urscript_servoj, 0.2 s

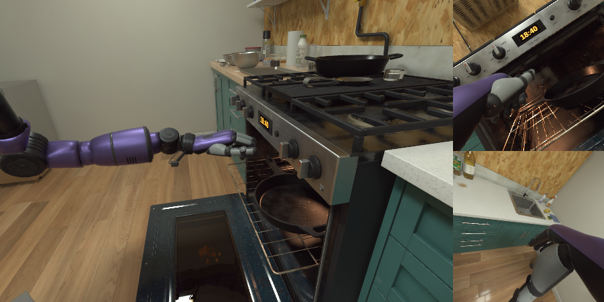R joints 118 6 -88 92 -104 91 -94, 720 117 843, 0 0 -100, 100 0 0, 168, tips 26 -18 216, 37 182 218, 7 183 219, -22 184 213, -49 181 180. L joints -20 6 58 96 86 -22 -61, 371 993 269, 54 37 -76, -58 -49 -65, 0, tips 113 -167 139, 39 -105 158, 8 -108 166, -22 -100 158, -52 -91 136. Torso joints 408. Camera 795 250 748, -52 74 -43, 83 55 -5
servoj([2.0566, 0.0980, -1.5361, 1.6036, -1.8116, 1.5888, -1.6432]) # right
rq_move(0) # right
set_thumb([0.026, -0.018, 0.216]) # right
set_index([0.037, 0.182, 0.218]) # right
set_middle([0.007, 0.183, 0.219]) # right
set_ring([-0.022, 0.184, 0.213]) # right
set_little([-0.049, 0.181, 0.180]) # right
servoj([-0.3529, 0.1115, 1.0207, 1.6731, 1.5020, -0.3764, -1.0643]) # left
rq_move(255) # left
set_thumb([0.113, -0.167, 0.139]) # left
set_index([0.039, -0.105, 0.158]) # left
set_middle([0.008, -0.108, 0.166]) # left
set_ring([-0.022, -0.100, 0.158]) # left
set_little([-0.052, -0.091, 0.136]) # left
set_torso([0.408])

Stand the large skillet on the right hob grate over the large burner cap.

servoj([2.0565, 0.0976, -1.5362, 1.6025, -1.8112, 1.5889, -1.6442]) # right
servoj([-0.3200, 0.1795, 0.9910, 1.6252, 1.3820, -0.3739, -0.9394]) # left
set_thumb([0.113, -0.167, 0.140]) # left
set_ring([-0.022, -0.100, 0.157]) # left
